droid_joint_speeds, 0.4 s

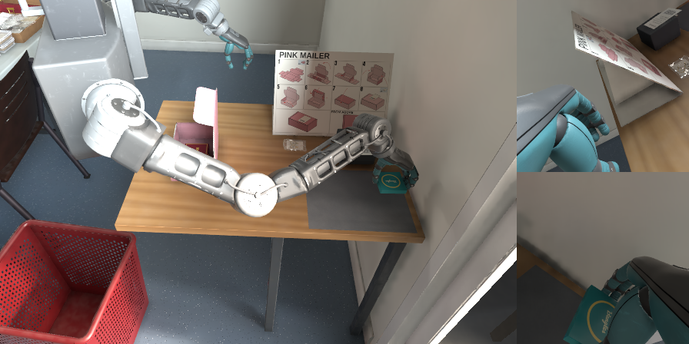R joints 55 26 -36 63 24 -72 35, 746 -313 101, 0 0 -100, 95 -30 0, 70, tips 15 5 124, 21 89 125, 4 91 125, -12 91 122. L joints 29 85 -29 133 67 -63 37, 452 303 188, -1 0 -100, -98 22 1, 36, tips 15 -22 124, 21 -72 126, 4 -72 125, -13 -72 122. Torso joints 296. Base. Camera 134 -917 861, 23 68 -70, 95 -30 2

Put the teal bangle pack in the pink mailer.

[0.02, -0.01, 0.00, -0.03, 0.00, 0.01, -0.02, 0.43, 0.000, 0.000, 0.000, 0.000, 0.000, 0.000, 0.000, 0.000, 0.000, 0.000, 0.000, 0.000, 0.01, -0.04, 0.00, -0.01, -0.02, -0.03, 0.00, 0.63, 0.000, 0.000, 0.000, 0.000, 0.000, 0.000, 0.000, 0.000, 0.000, 0.000, 0.000, 0.000, 0.000, -0.188, 0.065, -0.087]
